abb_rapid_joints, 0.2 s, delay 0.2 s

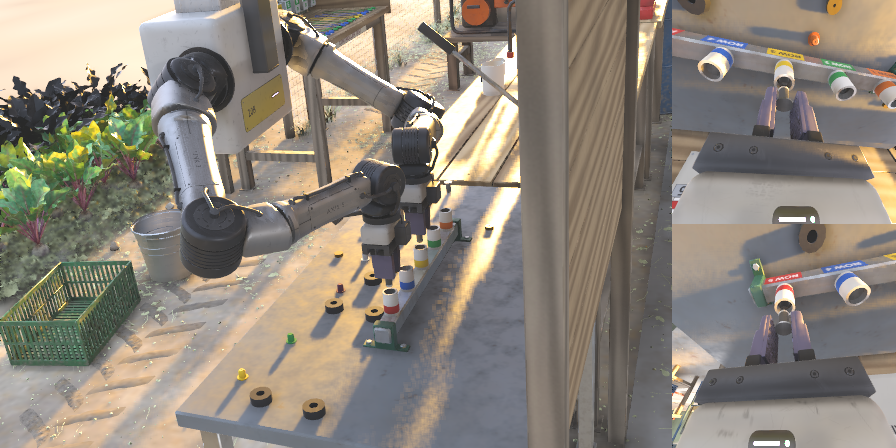R joints 47 55 -65 119 64 -91 62, 417 -259 145, 0 0 -100, 5 100 0, 20. L joints 56 7 -77 95 57 -100 79, 428 -68 144, 0 0 -100, 5 100 0, 20. Torso joints 423. Camera 855 -1532 837, -35 85 -40, 94 33 -12
T_ROB_R: MoveAbsJ [46.9,54.7,-65.3,119.1,63.5,-90.9,61.7], vmax, fine, tool0;
T_ROB_R: g_MoveTo 20.0;
T_ROB_L: MoveAbsJ [56.0,6.6,-76.8,95.3,56.8,-100.4,78.7], vmax, fine, tool0;
T_ROB_L: g_MoveTo 20.0;
Set_torso [422.6];

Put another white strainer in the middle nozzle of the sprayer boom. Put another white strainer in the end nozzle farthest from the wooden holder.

T_ROB_R: MoveAbsJ [45.0,53.8,-66.3,117.4,61.2,-88.8,61.2], vmax, fine, tool0;
T_ROB_R: g_MoveTo 16.1;
T_ROB_L: MoveAbsJ [54.4,6.7,-78.0,93.6,55.0,-98.2,77.7], vmax, fine, tool0;
T_ROB_L: g_MoveTo 16.1;
